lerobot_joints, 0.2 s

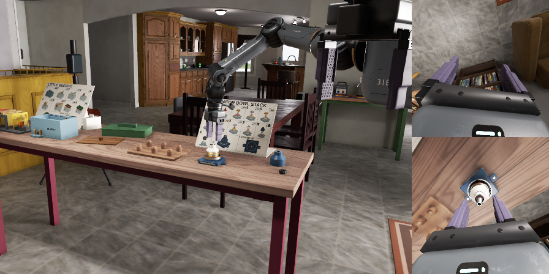R joints 37 109 -84 82 -47 21 72, 149 -761 123, 0 0 -100, 0 100 0, 54. L joints 125 0 -138 50 -81 56 128, 624 150 436, 0 0 -100, 0 100 0, 94. Torso joints 665. Base. Camera 1077 401 487, -59 -77 -24, -80 60 2
{"right_j1.pos": 37.1, "right_j2.pos": 109.2, "right_j3.pos": -84.2, "right_j4.pos": 81.7, "right_j5.pos": -46.5, "right_j6.pos": 21.0, "right_j7.pos": 71.9, "right_grip.pos": 58, "left_j1.pos": 125.4, "left_j2.pos": 0.4, "left_j3.pos": -138.1, "left_j4.pos": 49.6, "left_j5.pos": -81.2, "left_j6.pos": 56.4, "left_j7.pos": 127.7, "left_grip.pos": 100, "t1.pos": 665.2, "forward.pos": 0.0, "left.pos": 0.0, "turn_left.pos": 0.0}

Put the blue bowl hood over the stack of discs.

{"right_j1.pos": 40.9, "right_j2.pos": 113.7, "right_j3.pos": -88.1, "right_j4.pos": 88.0, "right_j5.pos": -45.9, "right_j6.pos": 19.2, "right_j7.pos": 72.4, "right_grip.pos": 58, "left_j1.pos": 125.4, "left_j2.pos": 0.4, "left_j3.pos": -138.1, "left_j4.pos": 49.7, "left_j5.pos": -81.2, "left_j6.pos": 56.3, "left_j7.pos": 127.8, "left_grip.pos": 100, "t1.pos": 665.3, "forward.pos": 0.1, "left.pos": -0.1, "turn_left.pos": 0.0}
